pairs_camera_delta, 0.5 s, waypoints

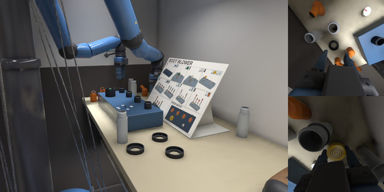R 78 -11 1260, 0 97 24, 100 -1 6, 58. L -145 -121 1304, 0 97 24, -27 23 -93, 54. Base. Camera 330, 1 -97 -24

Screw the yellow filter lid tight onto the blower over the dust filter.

R: position x=-28 y=-69 z=-38 rotation rx=+0.4 ry=-20.2 rz=-4.7 grip=-5 | L: position x=+0 y=+0 z=+0 | base forward=+0 left=+0 turn_left=+0.0
